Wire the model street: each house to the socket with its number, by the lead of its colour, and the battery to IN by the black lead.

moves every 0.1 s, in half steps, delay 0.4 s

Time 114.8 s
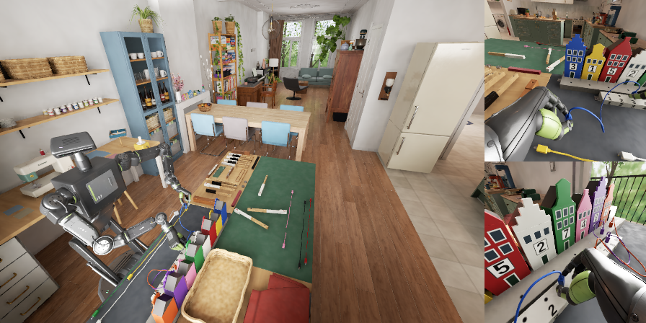C531 R415759449561578512520498402010t515529624i515564626m506544572r490540565l478539559e316726427 L399747522507579439401500488001t515463624i516440625m506455563r490457556l478458551e341682613

hold
hold
R496494501t500505500i501494500
R496490501
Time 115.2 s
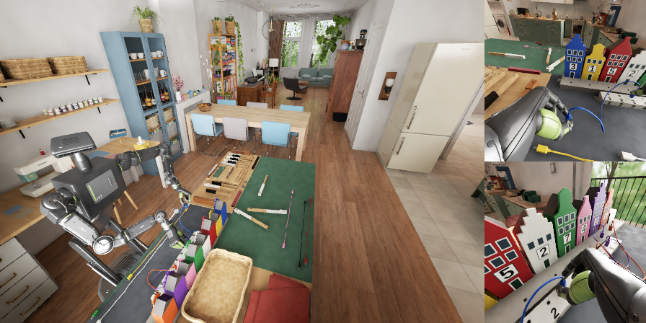C531 R416754449561578511520498402010t515529624i515564626m506544574r490540566l479539559e317725427 L399747522507579439401500488001t515463624i516440625m506455563r490457556l478458551e341682613

Ri501493500
Rt500504500i501494500
R496500498t500504500i501494500
R496504498t500504500i501494499
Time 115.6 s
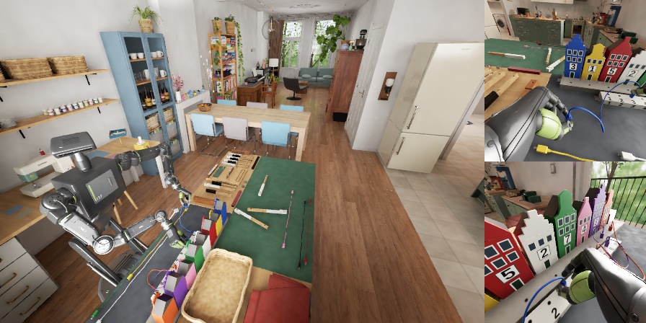C531 R415753449561578512520498402005t515532624i516561626m506543574r490540566l479539559e317725427 L399747521507579439401500488001t515463624i516440625m506455563r490457556l478458551e341682613

R498504497t500504500i500495499
R496504495i500498499
R496504495t500505498i501494498r500500499
Rt501508497i502490497m500500497r500500497l500500498
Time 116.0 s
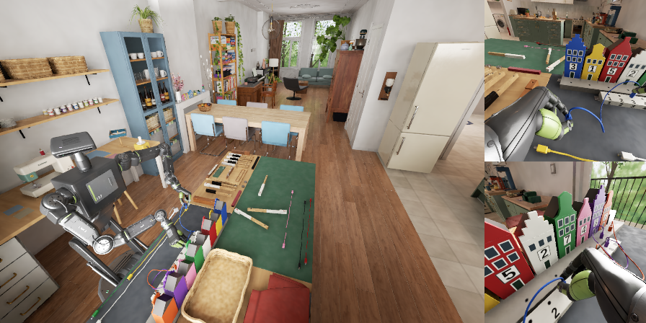C531 R415753449562578512520498402000t515537624i517554626m506543574r490540566l479539559e317725427 L399747522507579439401500488001t515463624i516440625m506455563r490457556l478458551e341682613

hold
Ri501491497m500500497r500500497l501500497
Rm500500497r500500497
Rm500500497r500500497l501501498
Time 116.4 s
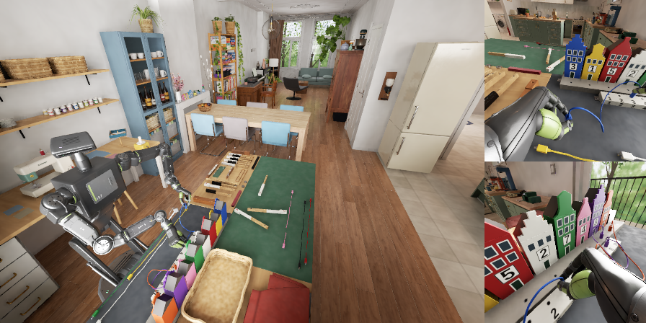C531 R415754449562578512520498402000t515537625i517552626m506543574r490540566l479539559e317725426 L398747522507579439401500488001t515463624i516440625m506455563r490457556l478458551e341682613

Rm500500497r500500497l500500498
Rm500500497l500500498
R497504500t500511497i501490497m500500497r500501498l500501498
R498508497t501517494i503484493m500501498
R498510497t502521492i504480491m500501498r500501499l500501499
R495516497m500501498r500501498l500501498
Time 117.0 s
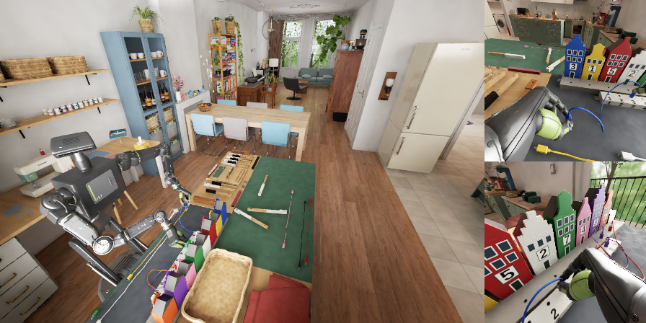C531 R415753448562578511520498402000t516537625i517551625m506543568r490540560l479539555e317725426 L399747522507579439401500488001t515463624i516440625m506455563r490457556l478458551e341682613

R493524498i504480491
R493530498r500501499
R492536499m500500499r499501499
R490540497
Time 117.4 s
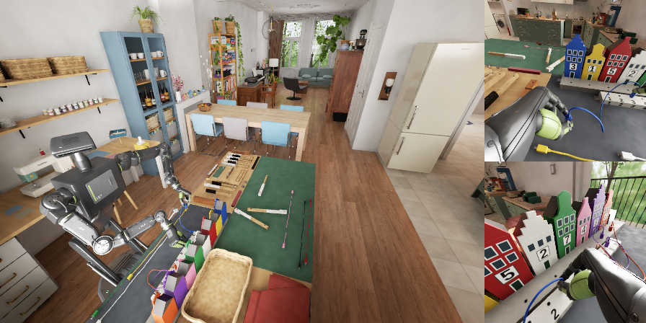C531 R415754448562577512520498402000t516538624i517550625m506544565r490541558l478541553e317725426 L398747522507579439401500488001t515463624i516440625m506455563r490457556l478458551e341682613

R492540499r500501499
hold
R493532501
R494518499 Lt501487496i502511497
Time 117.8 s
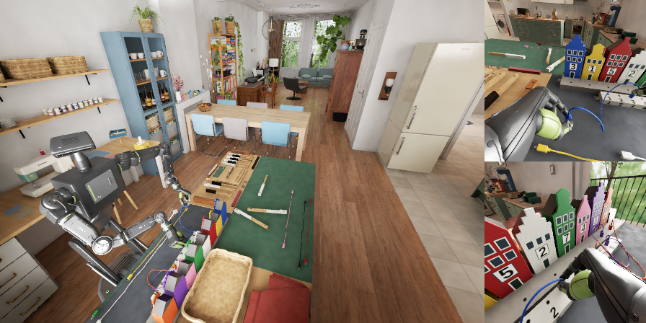C531 R415755449563577512520498402000t516538624i517551625m506545563r490542557l478541551e316726427 L398747522507579439401500488001t515463624i516440625m506455563r490457556l478458551e341683613

R496504498e506492498
R497496500
R497488500
R494488499
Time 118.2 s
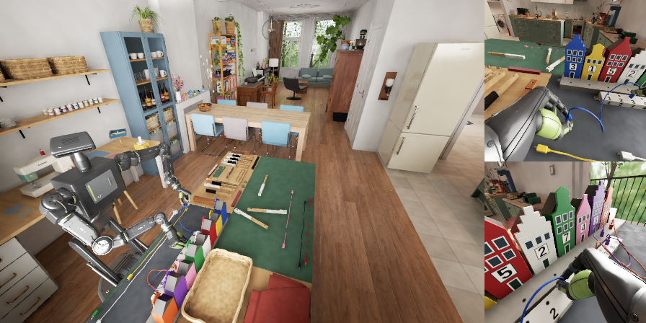C531 R415756448564576511520498402000t519537624i517550625m506545563r490542556l478541551e316726427 L398747521507579439401500488001t515463624i516440625m506455563r490457556l478458551e341683613

Rt500520492i504481491 Lt501490496
hold
hold
R496490498 Lt501489496
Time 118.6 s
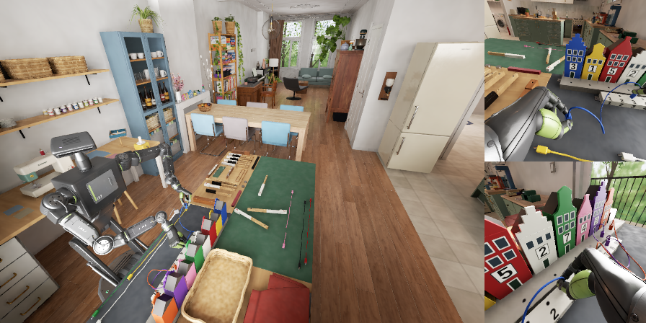C531 R416755448561578511520499402000t518539624i517549625m506545563r490542556l478541551e317725426 L399747521507579439401500488000t515462624i516439626m506455563r490457556l478458551e341682613

Rt499513495i502488495m500500502r500500502l500500501 Lt502488496i502513496
Rt498500498i500503499m500499507r500498506l500499503
Rt497491500i498516501m500499507l500499505
R496492498t497490500i498516500m500500506l500499504
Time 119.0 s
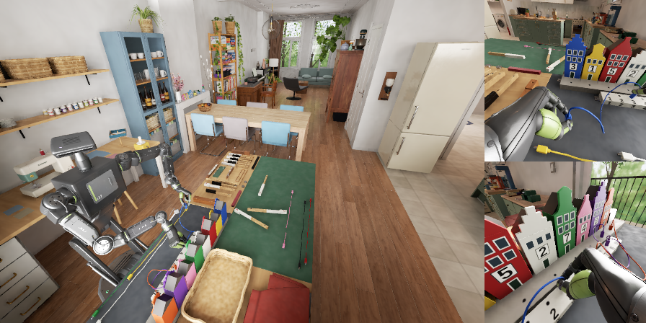C531 R416755448561578511520498402000t518539624i517549625m506545563r490542556l478541551e317725426 L399747522507579439401500488000t515462623i516439626m506455563r490457556l478458551e341682613

Rt497491501m500500502r500498503
Rt499496501i499504500m500500502r500499503l500500502
Rt500499500m500500502
Rt501501500i500499500m500500502r500501502l501499503
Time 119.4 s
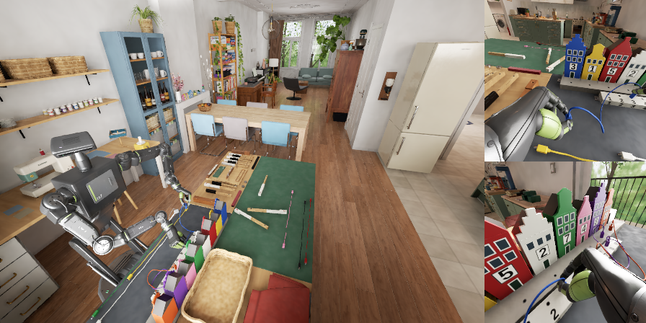C531 R415755448562578511520498402001t516534624i516558625m506544570r490540561l478540555e317725426 L398747522507579439401500488000t515462623i516439626m506455563r490457556l478458551e341682613

Ri500499500m500500502
R493496498
R486488496
R477476493 L497496500
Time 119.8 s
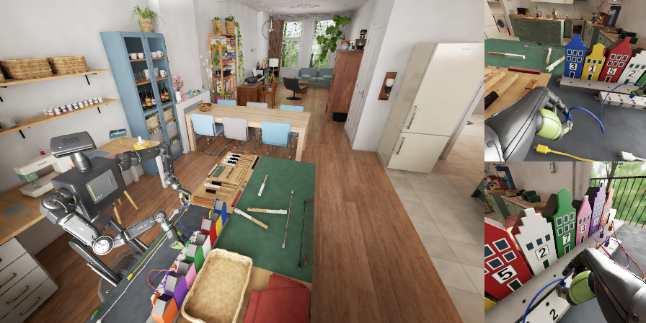C531 R415755448561578511520498402011t515529624i515565625m507544572r490539565l478540558e317725426 L399747521507579439401500488000t515462623i516439626m506455563r490457556l478458551e341682613

R464460493 L497490500
R450450491500498500500 L500484497500498500500
R442448497500490500500e476502457 L512482496500492500500
R440454502501480502500e473502450 L528482493500484500500
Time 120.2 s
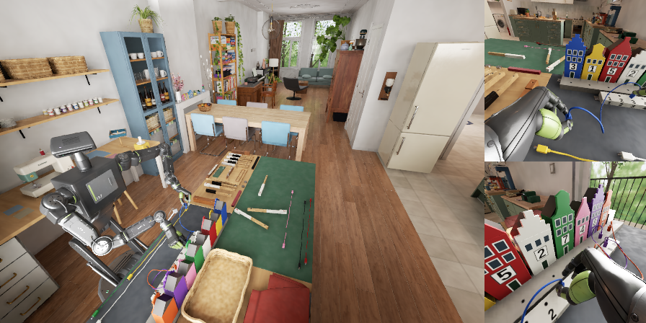C531 R414753448562578512520498402010t515529624i515565625m507544574r490540566l479539560e316725425 L399747522507579439401500488000t515462623i516439626m506455563r490457556l478458551e341682613

R447470511501468502500e466502448 L548490487500472500500
R454488519501458502500 L565500482500462500500
R461500525501450502500 L581506480500456500500t502486495i501514495
R467508529500446503500 L588510476500456500500e561528426
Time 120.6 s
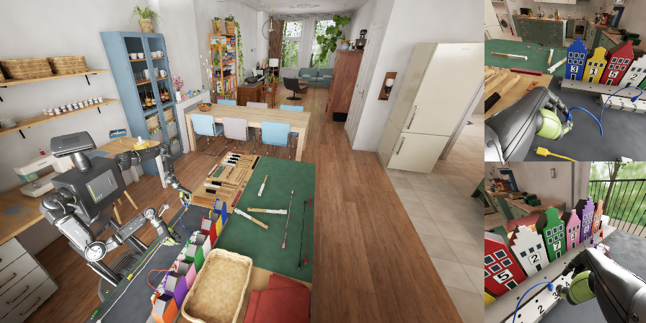C531 R403743447561578515525498403010t515529624i515565625m507544574r490540566l479539560e312726418 L401744521509579439401500484000t515462623i516439626m506455563r490457556l478458551e341682613

R474506525501454502500 L593508470502462499500t503484494i503517494e561522419
R479506519501466502500 L594506464502470499500t503481492i504520492e555518415
R486502511500478500500 L589508458500480500500t503478491i504522491e547516417
R492500506500490500500 L581510457500490500500t503476489i503525489e538514422
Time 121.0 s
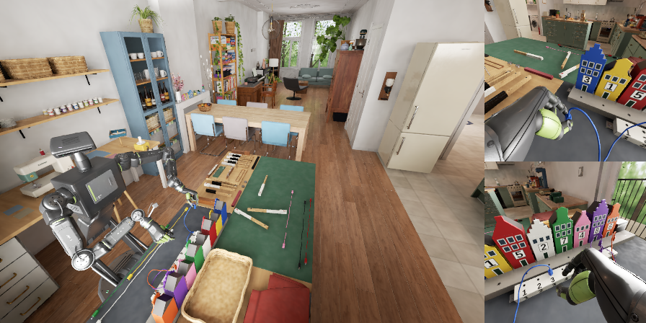C531 R393741452552579533555499416010t515529624i515565625m507544574r490540566l479539560e304727407 L417745518526579444410499457000t515462623i515440626m506455563r490457556l478458551e351686604

R497498502500496500500 L562516466t504473487i503528487e526514436
R497498500 L543520476e515514455
L520520487t505474488
L505516496t505477490i503525489
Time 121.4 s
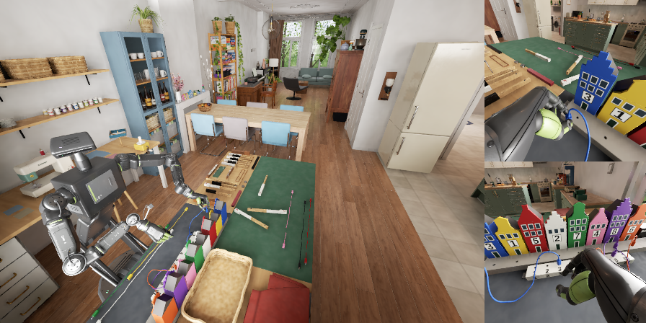C531 R390742456543579544572500431010t515529624i515565625m507544574r490540566l479539560e299725400 L437747510536579450419499441000t515462623i518440626m506455563r490457556l478458551e363690586

L499508498t505480492i502522491
Lt504487495i502514495m500500499l500500499
Lt503488496i502512496
Lt502488496
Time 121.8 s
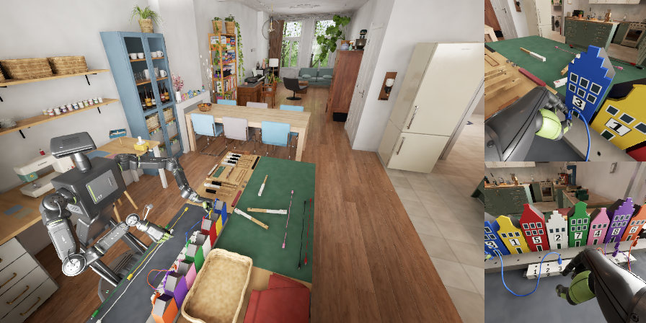C531 R389742456542579545573500431010t515529624i515565625m507544574r490540566l479539560e298725400 L446752506536579451420500440000t515461623i517440626m506455563r490457556l478458551e367693576

Lt501488496l501500500
hold
hold
hold
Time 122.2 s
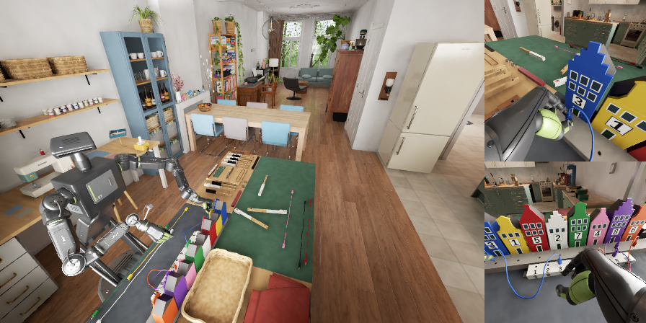C531 R389742456542579544573500431010t515529624i515565625m507544574r490540566l479539560e298725400 L446753506536579451420500440000t517462624i515440626m506455562r490457556l478458550e367694576

hold
L498496501
hold
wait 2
L496500498503500495500
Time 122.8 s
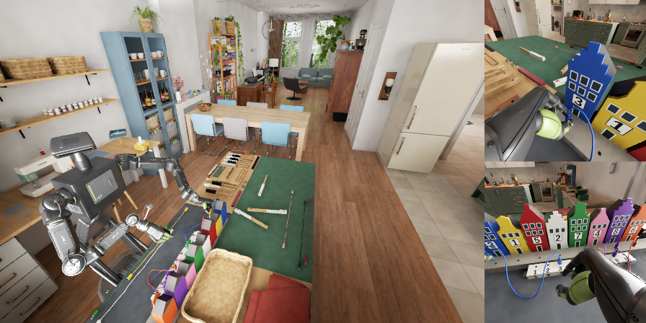C531 R389742456542579544573500431010t515529624i515565625m507544574r490540566l479539560e298725400 L446753506536579451420500440000t516462624i515440626m506455562r490457556l478458550e367694576

L496504498507500492500
L493508498507500492500
L494508499507500492500
L494504499505500493500t500488496m500500501
hold
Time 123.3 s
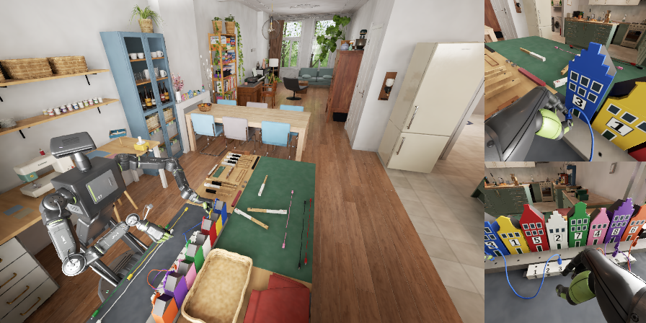C531 R389742456542579544573500431010t515529624i515565625m507544574r490540566l479539560e298725400 L446753506538579451420502440000t516462624i515440626m506455562r490457556l478458550e366694576

hold
hold
hold
L499500498
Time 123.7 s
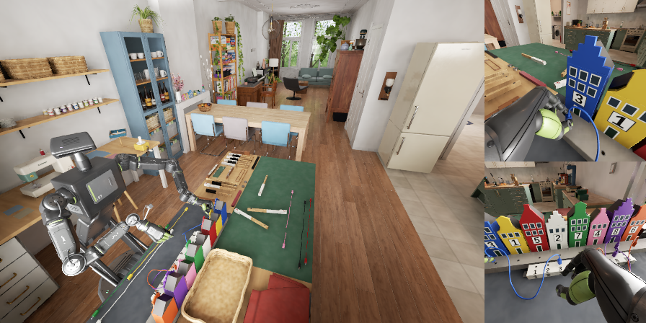C531 R389742456542579544573500431010t515529624i515565625m507544574r490540566l479539560e298725400 L445755506542579455420509441000t516462624i515440626m506455562r490457556l478458550e366696575

L498502497502500499500
L498504497
L497504500
L497506500
L497506500
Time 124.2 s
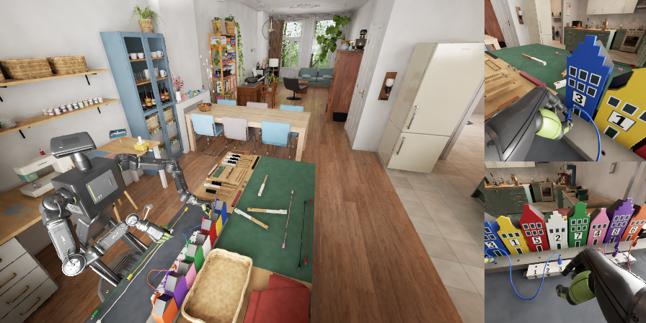C531 R389742456542579544573500431010t515529624i515565625m507544574r490540566l479539560e298725400 L445755506542579455420509441000t516462624i515440626m506455563r490457556l478458550e366696575

L496510501
L496514501t501485494i503516494l500500501
L493518501t501482493i503519493
L493520501t501480492i504521492
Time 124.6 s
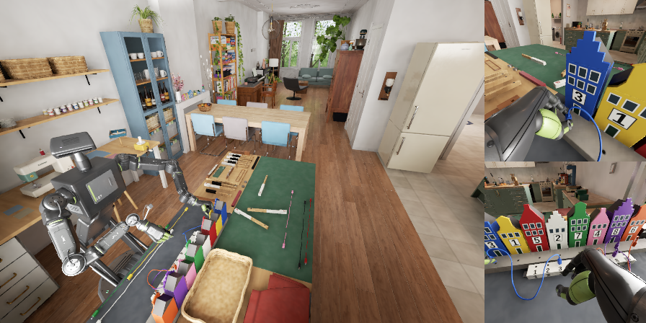C531 R389742456542579544573500431010t515529624i515565625m507544574r490540566l479539560e298725400 L445756506542579456420510441000t516462624i515440626m506455563r490457556l478458550e366697574

L496518501t501478490i504524490
L496518501t501475489i504527488
Lt501475488i501529487
L498508501
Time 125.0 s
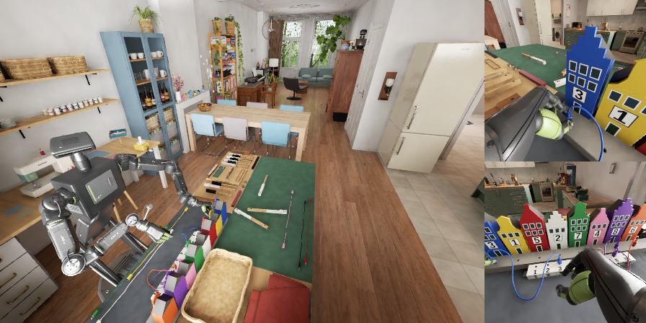C531 R389742456542579544573500431010t515529624i515565625m507544574r490540566l479539560e298725400 L445758506543578455420510441000t517461623i516440626m506455563r490457556l478458551e366698574

L498502501i504529487e503494495
L500496500
L500496500
hold
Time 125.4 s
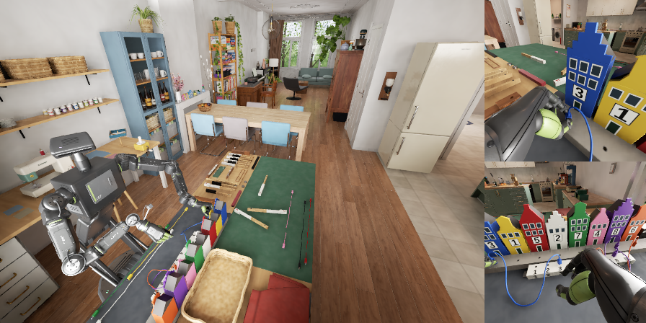C531 R389742456542579544573500431010t515529624i515565625m507544574r490540566l479539560e298725400 L445759506543578455420510441000t516460623i517439626m506455563r490457556l478458551e366699573

hold
Rt500499500i500501500 Lt503483493i503520492
Lt501494498i501507498
Lt500501500i500499500
Lt500503500i500497500
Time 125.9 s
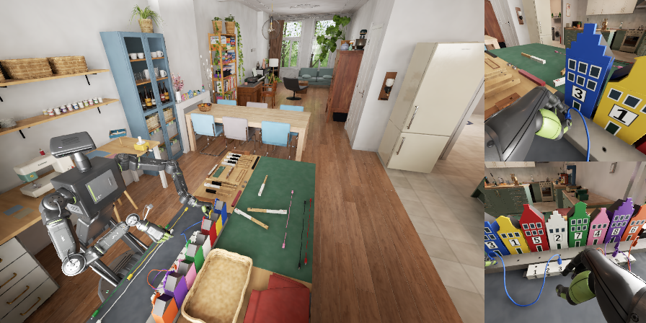C531 R389742456542579545573500431010t515529624i515565625m507544574r490540566l479539560e298725400 L445758506542579455420510441000t514460623i515439626m506455563r490457556l478458551e366698573

Lt500504500i500495500
Lt500508500i499495499m500502503r500502504l501502503
Lt501508501i500498499m500501504l500501503
Lt501505501i500501500m500501507r500502506l500501504
Lm500500504l500501502
L497494500r500500504l500500502
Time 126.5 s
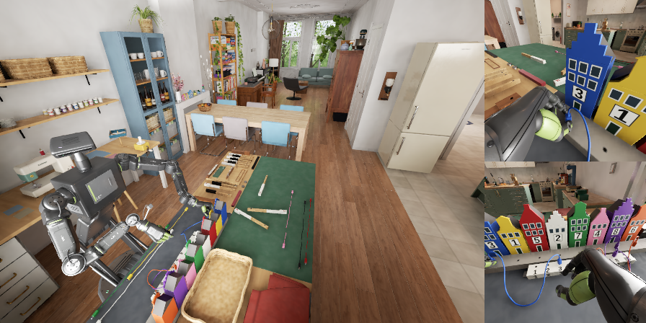C531 R389742456542579544573500431011t515528624i515565625m507544574r490540566l479539560e298725400 L445758506542579456420510441005t514465623i515435626m506455563r490457556l478458551e366698573

L496492501m500500502r500500502l501502503
L491484505r500500502
L485474510m500500502r500500502l501501503
R497492500 L476460521m500500502r500500502
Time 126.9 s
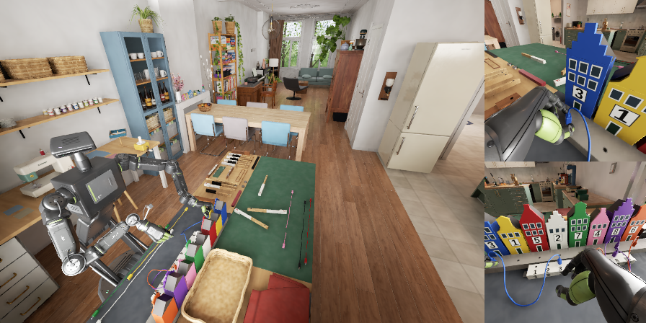C531 R389742456542579544573500431011t515528624i515565625m507544574r490540566l479539560e298725400 L445758506542579456420510441011t515471624i515434626m507456569r490459562l478460555e366698573

R496488498 L465450530m500500502
R490486490497498502500 L456444532506502501500m500500502e490466546
R483486478489498506500 L449446525511506501500m500500502e491464540
R469488458482496512500 L440460512522510503500e496470524
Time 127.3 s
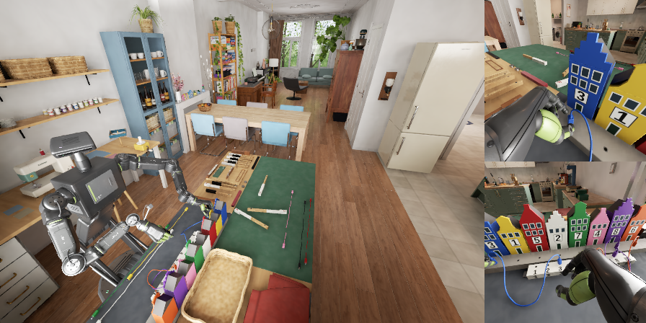C531 R389742456542579545573500431011t515528624i515565625m507544574r490540566l479539560e298725400 L443755507542579456420510441011t515471624i515434626m507457571r490459565l479461559e366696576

R456492441474492518500 L435474498532514505500
R443498425466490522500e480458449 L431488483542518508500
R437502417460490524500e475454446 L428498470546520510500
R435506414459490525500e470456450 L429502465549522510500
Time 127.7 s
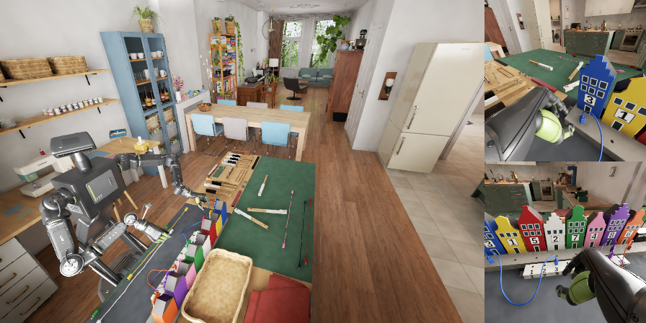C531 R387740453539583541573498432011t515528624i515565625m507544574r490540566l479539560e298723398 L433744514541582459419512443011t515471624i515434626m507457574r490459566l479461559e363690586

R435506414460490527500e467458455 L430504466549522510500
R435506414460490527500 L428504467549520510500
R435508414460490527500 L428504467550520509500
R435508414459490525500 L428506467549520510500
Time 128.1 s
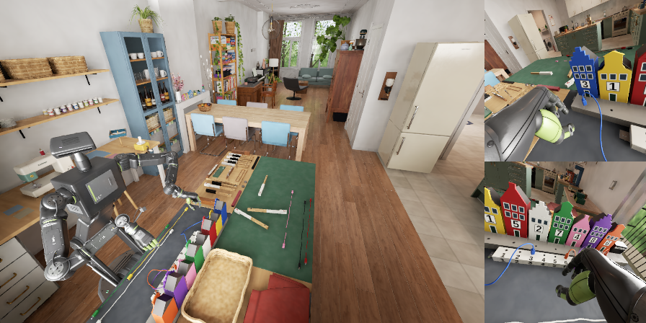C531 R374741435523596519579493439011t515528624i515565625m507544574r490540566l479539560e294715387 L418742510531593482411522460011t515471624i515434626m507457574r490459566l479461559e365686584

R434508417459490525500 L428506470549520510500e518492417
R434510417459490525500 L428506470549522510500e513492410
R433510415460492527500 L427508469549522510500e509486401
R435510414460492527500 L427508469549520510500e504472392
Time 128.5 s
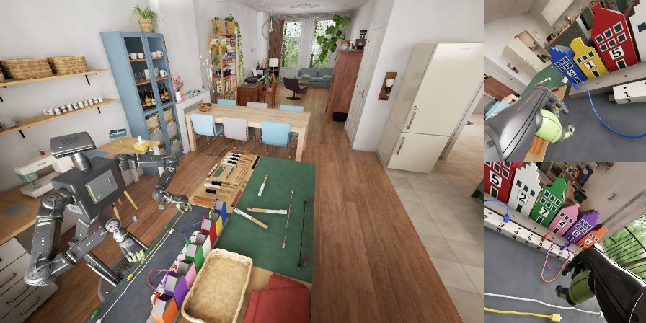C531 R360743415504599490585491448011t515528624i515565625m507544574r490540566l479539560e286707378 L403744504523596513405525483011t515471624i515434626m507457574r490459566l479461559e371684570

R436510416457490526500 L428508470547520508500e495466384
R435514418459490525500 L430510473546520510500e485474387
R436516423460490524500 L432512475546518510500e477484393
R445524434466492522500 L441522480539516507500e472496407
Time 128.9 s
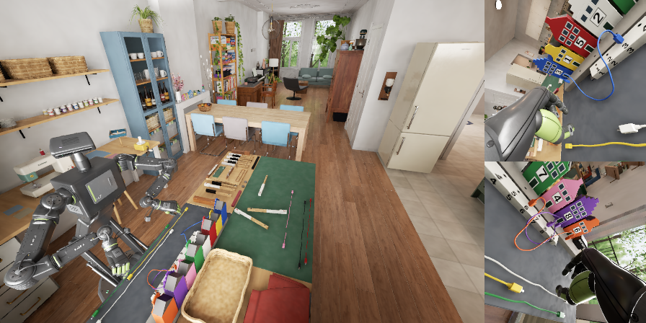C531 R346745395488591460590493457011t515528624i515565625m507544574r490540566l479539560e276700372 L387745498520588543402519507011t515471624i515434626m507457574r490459566l479461559e374682551

R458534447474494515500 L454532483529512508500e472508426
R474542467483496511500 L470542491519508505500e478526453
R485542484489498506500 L485544497510504503500e485542478
R495534497 L493536501e492536493
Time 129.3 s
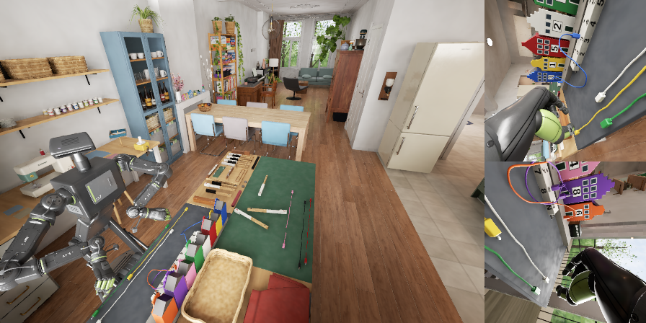C531 R332748376478571433594497466011t515528624i515565625m507544574r490540566l479539560e264694369 L373747492523570568404507526011t515471624i515434626m507457574r490459566l479461559e371677527

R498522501 L498524501e495522497
R498510504 L498512501e497514500
L498502501500502500500
R498498501
